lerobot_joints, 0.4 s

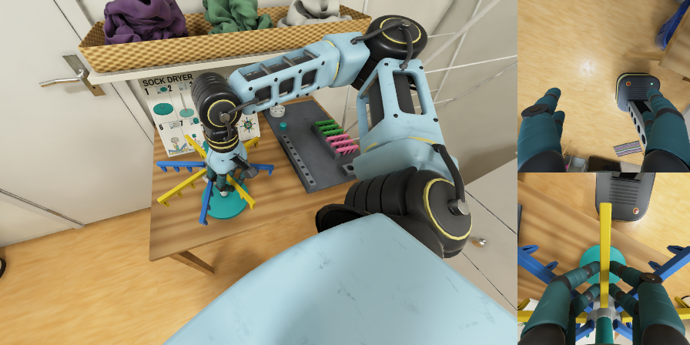R joints 115 52 -105 131 -75 83 161, 348 -140 197, 0 2 -100, -10 99 2, 6, tips 18 -10 131, 19 12 130, -19 11 130, -19 -11 130. L joints 22 102 -11 123 -74 94 -60, 354 379 236, 0 0 -100, 0 -100 0, 112, tips 19 66 131, 19 -66 131, -19 -66 131, -19 66 131. Torso joints 632. Base. Head -38 54. Camera 110 -44 572, 46 -36 -81, -62 -79 0
{"right_j1.pos": 114.6, "right_j2.pos": 51.6, "right_j3.pos": -104.8, "right_j4.pos": 130.9, "right_j5.pos": -75.5, "right_j6.pos": 82.6, "right_j7.pos": 160.8, "right_grip.pos": 5, "right_thumb_x.pos": 18.1, "right_thumb_y.pos": -9.9, "right_thumb_z.pos": 130.6, "right_index_x.pos": 18.6, "right_index_y.pos": 12.1, "right_index_z.pos": 130.3, "right_middle_x.pos": -18.6, "right_middle_y.pos": 11.4, "right_middle_z.pos": 130.3, "right_ring_x.pos": -18.6, "right_ring_y.pos": -10.8, "right_ring_z.pos": 130.1, "left_j1.pos": 22.4, "left_j2.pos": 102.3, "left_j3.pos": -10.8, "left_j4.pos": 122.8, "left_j5.pos": -73.8, "left_j6.pos": 93.8, "left_j7.pos": -60.1, "left_grip.pos": 100, "left_thumb_x.pos": 18.6, "left_thumb_y.pos": 66.1, "left_thumb_z.pos": 131.0, "left_index_x.pos": 18.6, "left_index_y.pos": -66.1, "left_index_z.pos": 131.0, "left_middle_x.pos": -18.6, "left_middle_y.pos": -66.1, "left_middle_z.pos": 131.0, "left_ring_x.pos": -18.6, "left_ring_y.pos": 66.1, "left_ring_z.pos": 131.0, "t1.pos": 631.6, "forward.pos": 0.0, "left.pos": 0.0, "turn_left.pos": 0.0, "pan.pos": -38.0, "tilt.pos": 54.0}

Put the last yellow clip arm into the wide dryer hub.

{"right_j1.pos": 114.4, "right_j2.pos": 51.6, "right_j3.pos": -105.0, "right_j4.pos": 131.0, "right_j5.pos": -75.8, "right_j6.pos": 82.4, "right_j7.pos": 160.8, "right_grip.pos": 8, "right_thumb_x.pos": 18.1, "right_thumb_y.pos": -12.1, "right_thumb_z.pos": 130.6, "right_index_x.pos": 18.6, "right_index_y.pos": 14.3, "right_index_z.pos": 130.4, "right_middle_x.pos": -18.6, "right_middle_y.pos": 13.7, "right_middle_z.pos": 130.3, "right_ring_x.pos": -18.6, "right_ring_y.pos": -12.9, "right_ring_z.pos": 130.1, "left_j1.pos": 22.4, "left_j2.pos": 102.2, "left_j3.pos": -10.7, "left_j4.pos": 122.8, "left_j5.pos": -73.8, "left_j6.pos": 93.8, "left_j7.pos": -60.1, "left_grip.pos": 100, "left_thumb_x.pos": 18.6, "left_thumb_y.pos": 66.1, "left_thumb_z.pos": 131.0, "left_index_x.pos": 18.6, "left_index_y.pos": -66.1, "left_index_z.pos": 131.0, "left_middle_x.pos": -18.6, "left_middle_y.pos": -66.1, "left_middle_z.pos": 131.0, "left_ring_x.pos": -18.6, "left_ring_y.pos": 66.1, "left_ring_z.pos": 131.0, "t1.pos": 631.6, "forward.pos": 0.0, "left.pos": -0.1, "turn_left.pos": 0.0, "pan.pos": -37.9, "tilt.pos": 54.0}
